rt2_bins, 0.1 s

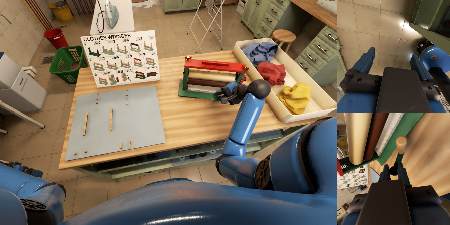R 510 -348 952, 56 25 -79, -66 -45 -61, 23. L 321 670 753, 0 0 -100, 0 -100 0, 94. Base. Head -10 58. Camera 97 -12 1528, 52 -9 -85, -17 -99 0

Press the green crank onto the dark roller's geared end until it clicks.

0 128 112 128 137 132 118 215 128 128 128 128 128 128 0 128 128 128 128 128
